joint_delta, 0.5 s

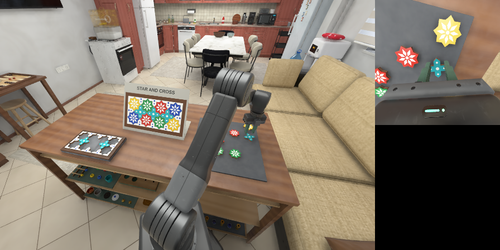R joints 47 57 53 0 70 -39, 461 -524 46, 0 0 -100, -14 -99 0, 34. Torso joints 342. Base. Camera -85 -21 633, 75 -16 -64, -21 -98 0

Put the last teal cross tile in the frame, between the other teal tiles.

R498501503500496502500 B500500500
